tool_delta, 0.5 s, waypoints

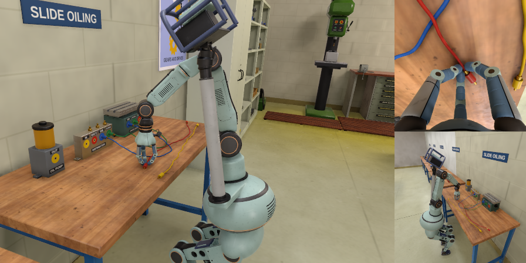R -212 560 1193, -1 100 -3, 41 -2 -91, 6, tips 0 -4 147, 15 10 147, -9 6 147. Base. Camera 575, 2 32 95, 100 -5 0

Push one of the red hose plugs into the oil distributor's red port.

R500503505499500500511t500520487i474484483m527484480 B500500500
